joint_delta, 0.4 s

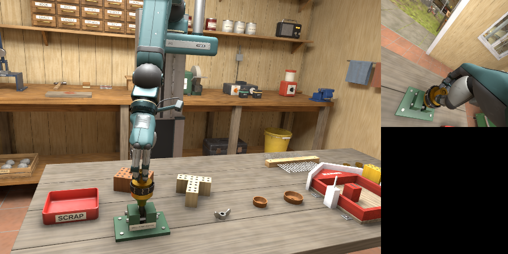R joints 22 75 76 -7 0, 676 -231 152, 0 0 -100, 93 -37 0, 16, tips 16 30 124, 21 61 125, 4 62 125. Torso joints 935. Base. Camera 1269 -359 445, -89 36 -28, 35 93 7

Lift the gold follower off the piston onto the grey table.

R492414565520498485t500511497i500494498m501495498 B500500500
